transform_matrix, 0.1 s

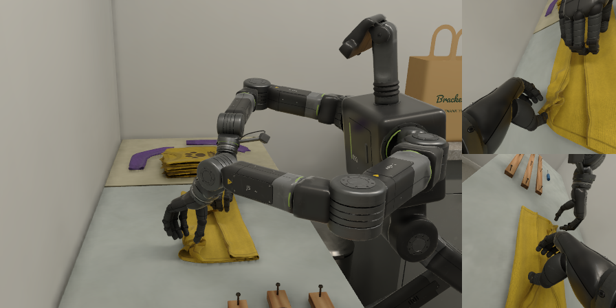R 470 -25 58, -1 -1 -100, 34 94 -1, 49, tips 15 15 124, 21 79 125, 4 79 125, -13 79 122, -27 82 109. L 579 148 54, 1 0 -100, -65 76 -1, 28, tips 15 -27 124, 21 -69 125, 4 -72 125, -13 -71 122, -28 -73 109. Base. Camera 607 1147 587, -12 -94 -31, -99 12 1
right matrix: -0.941 0.339 -0.007 0.470 0.339 0.941 -0.008 -0.025 0.004 -0.009 -1.000 0.058; gripper: 0.049; thumb: 0.015 0.015 0.124; index: 0.021 0.079 0.125; middle: 0.004 0.079 0.125; ring: -0.013 0.079 0.122; little: -0.027 0.082 0.109
left matrix: -0.761 -0.648 0.013 0.579 -0.648 0.761 0.002 0.148 -0.012 -0.007 -1.000 0.054; gripper: 0.028; thumb: 0.015 -0.027 0.124; index: 0.021 -0.069 0.125; middle: 0.004 -0.072 0.125; ring: -0.013 -0.071 0.122; little: -0.028 -0.073 0.109
base: 0.000 0.000 0.000

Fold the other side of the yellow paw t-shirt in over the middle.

right matrix: -0.962 0.273 0.000 0.467 0.273 0.962 -0.003 -0.014 -0.001 -0.003 -1.000 0.046; middle: 0.004 0.078 0.125; ring: -0.012 0.079 0.122
left matrix: -0.750 -0.661 0.012 0.583 -0.661 0.750 0.002 0.152 -0.010 -0.007 -1.000 0.046; gripper: 0.025; thumb: 0.015 -0.031 0.124; index: 0.021 -0.067 0.125; middle: 0.004 -0.070 0.125; ring: -0.013 -0.070 0.122; little: -0.028 -0.072 0.109
